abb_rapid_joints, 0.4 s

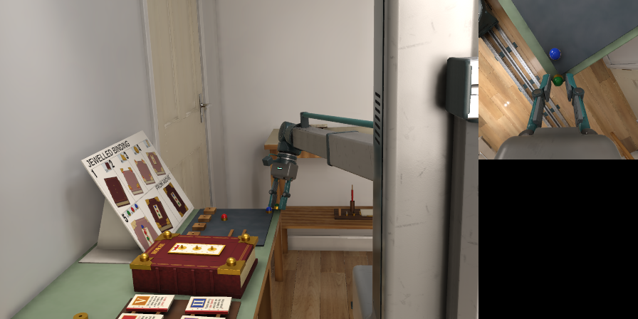R joints -20 86 266 273 19 -101 -126, 910 386 19, -34 21 -92, 54 84 0, 27. Torso joints 608. Camera -597 282 510, 97 14 -22, 13 -99 -5
MoveAbsJ [-19.8,86.0,265.9,272.9,18.8,-100.5,-126.4], vmax, fine, tool0;
g_MoveTo 26.6;
Set_torso [607.7];

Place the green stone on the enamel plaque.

MoveAbsJ [-19.7,85.9,266.2,273.2,19.1,-100.6,-126.5], vmax, fine, tool0;
g_MoveTo 14.6;
